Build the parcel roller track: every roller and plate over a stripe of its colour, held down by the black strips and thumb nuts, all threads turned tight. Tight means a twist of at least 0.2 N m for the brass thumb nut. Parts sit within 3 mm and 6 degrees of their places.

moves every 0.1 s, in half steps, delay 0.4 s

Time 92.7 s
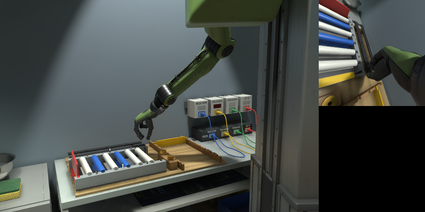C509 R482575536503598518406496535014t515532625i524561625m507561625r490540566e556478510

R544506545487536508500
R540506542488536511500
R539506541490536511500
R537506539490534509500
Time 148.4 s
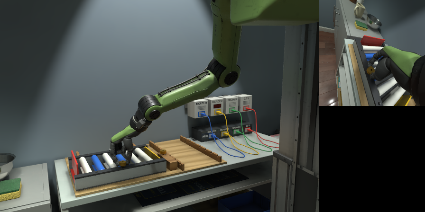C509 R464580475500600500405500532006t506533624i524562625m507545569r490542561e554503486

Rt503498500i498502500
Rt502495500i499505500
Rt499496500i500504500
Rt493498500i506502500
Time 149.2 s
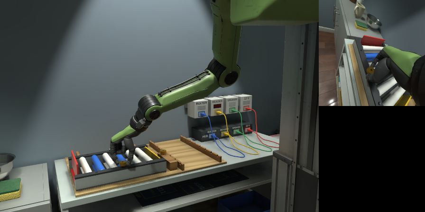C509 R464580475500600500405500532016t516526624i515569625m507545569r490542561e554503486

Rt505510499i496491498
Rt508510499i493490498
Rt509506500i495493498
hold
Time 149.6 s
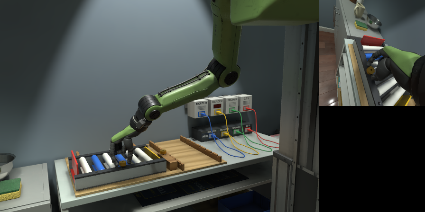C509 R464580475500600500405500532007t499532624i531562625m507545569r490542561e554503486

Rt509505499i495494497
Rt510505498i494494497
Rt511505498i493494497
Rt512506497i493493497
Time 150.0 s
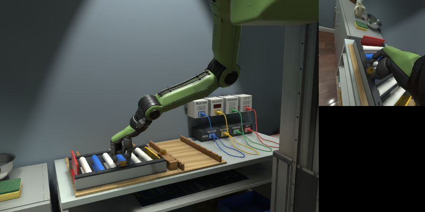C509 R464579474500600500405500532002t502535624i528560625m507545569r490542561e554503486

Rt512508497i494492497
Rt511509497i495491497
hold
Rt503499500i498501500
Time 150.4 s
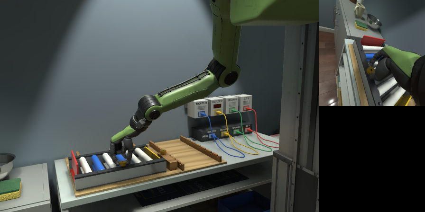C509 R464580474500600500405500532007t506532624i523563625m507545569r490542561e554503486

Rt502496500i499504500
Rt501496500i499504500
Rt496497500i504503500
Rt488501500i510499500
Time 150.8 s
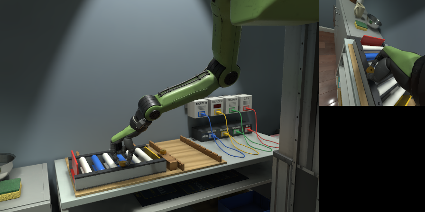C509 R464580475500600500405500532010t516530624i515565625m507545569r490542561e554503486

Rt484505500i515495500
Rt486508500i513493500
Rt494508499i506492499
Rt502510499i498491498
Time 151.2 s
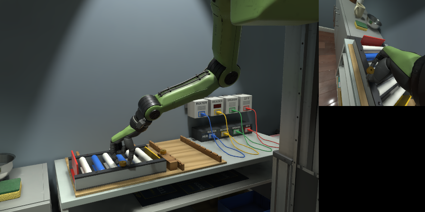C509 R464580475500600500405500532016t512526624i519569625m507545569r490542561e554503486

Rt508510499i494489498
Rt509506500
Ri495494499
Rt509505499
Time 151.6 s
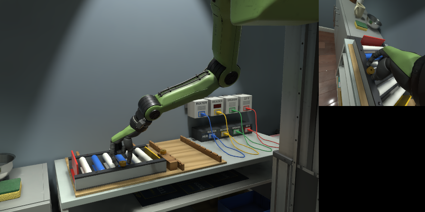C509 R464580475500600500405500532004t499534624i531561625m507545569r490542561e554503486

R500502500t509505499i494495497
Rt510505498i494495497
Rt511506498i493494497
Rt512507497i494493497
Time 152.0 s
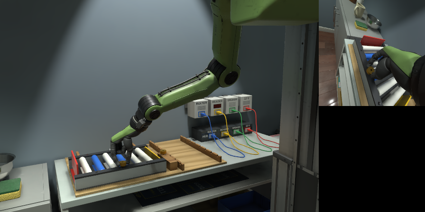C509 R464579475500600500405500532002t503535624i528559626m507545569r490542561e554503486

Rt511508497i495492497
Rt509509497
Rt505499500i497501500
Rt503497500i498503500
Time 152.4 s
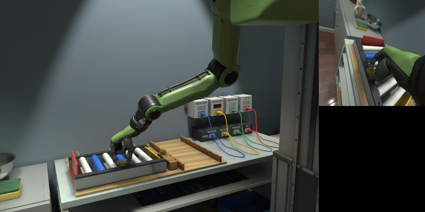C509 R464580475500600500405500532008t508531624i521563625m507545569r490542561e554503486

Rt502495500i498505500
Rt498496500i501504500
Rt491499500i507501500
Rt485504500i513496500
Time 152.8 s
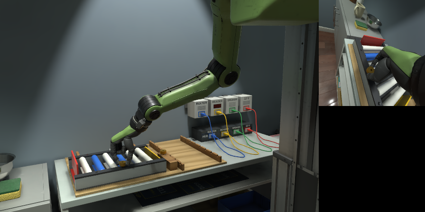C509 R464580475500600500405500532012t516529624i515566625m507545569r490542561e554503486

Rt485508500i515493500
Rt491508500i510492500
Rt499509500i501492499
Rt506510499i495490498
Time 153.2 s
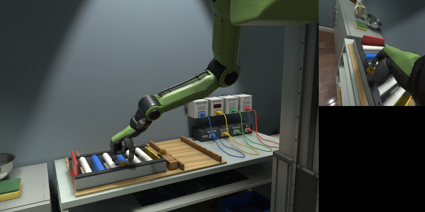C509 R464580475500600500405500532016t511526624i519569625m507545569r490542561e554503485

Rt508510498i494490497
Rt508505499i495493498
Rt508505499i495494498
Rt509505499i495495498
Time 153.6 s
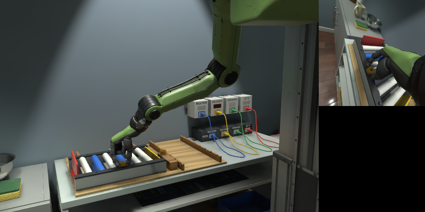C509 R464580475500600500405500532002t500535624i530559625m507545569r490542561e554503485

Rt510505498i494495497
Rt511506498i494494497
Rt512507498i494494497
Rt511508497i494492497
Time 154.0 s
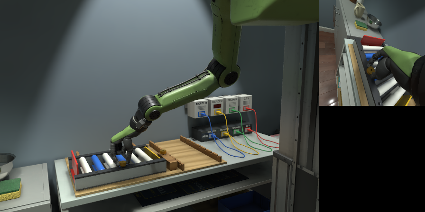C509 R464580475500600500405500532002t503535624i527560625m507545569r490542561e554503485

Rt510509497
Rt508510497
Rt504499500i498502500
Rt503496500i498505500
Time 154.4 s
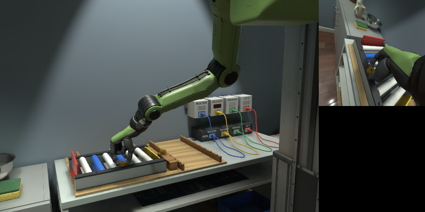C509 R464580475500600500405500532009t509531624i520564625m507545569r490542561e554503485

Rt501496500
Rt495497500i505502500
Rt488501500i512498500
Rt484506500i515494500
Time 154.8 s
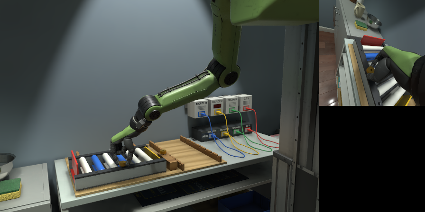C509 R464580475500600500405500532012t516529624i516566625m507545569r490542561e554503485

Rt487509500i511492500
Rt495509499i504492499
Rt504510499i498491498
Rt508510499i494490498
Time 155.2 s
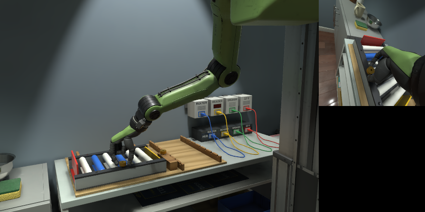C509 R464580475500600500405500532015t508526624i523568625m507545569r490542561e554503485

Rt509506500
Ri495493498
Rt509505499i495494497
Rt510505498i494494497
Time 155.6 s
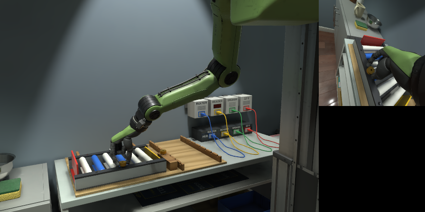C509 R464580475500600500405500532001t501536624i530559625m507545569r490542561e554503485

Rt511505498i493494497
Rt512506497i494494497
Rt512508497i494493497
Rt511509497i495491497
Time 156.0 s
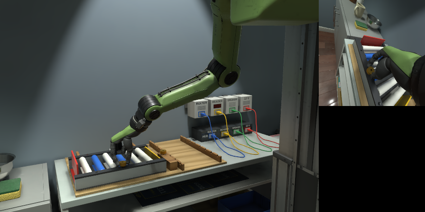C509 R464580475500600500405500532003t503534624i527560625m507545569r490542561e554503485

Rt510510497
Rt505500500i498500500
Rt502497500i499503500
Rt501496500i499504500
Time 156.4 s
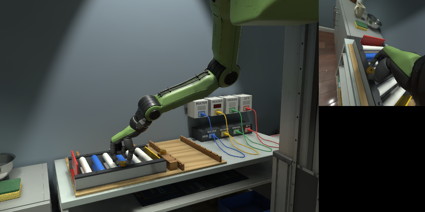C509 R464580475500600500405500532010t511530624i519565625m507545569r490542561e554503485

Rt497497500i502503500
Rt490500500i509500500
Rt484504500i514496500
Rt485507500i514493500
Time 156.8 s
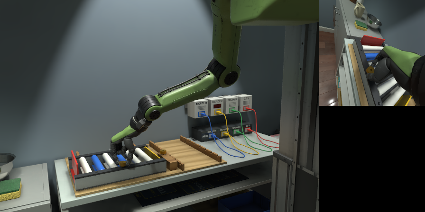C509 R464580475500600500405500532013t516528624i515567625m507545569r490542561e554503486

Rt492508499i507492499
Rt501509499i500491498
Rt507511499i495490498
Rt508510499i494491498
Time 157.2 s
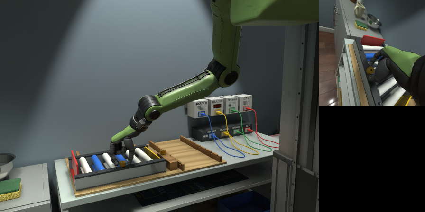C509 R464580475500600500405500532013t504528624i526567625m507545569r490542561e554503485

Rt508505500i495494499
Rt509505499
Rt510505499i495495498
Rt510505498i494495497
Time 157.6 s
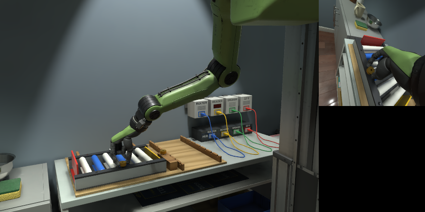C509 R464580475500600500405500532000t501536624i529558625m507545569r490542561e554503485

Rt511506498i493495497
Rt511507497i493494497
Rt510508497i494492497
Rt509509497
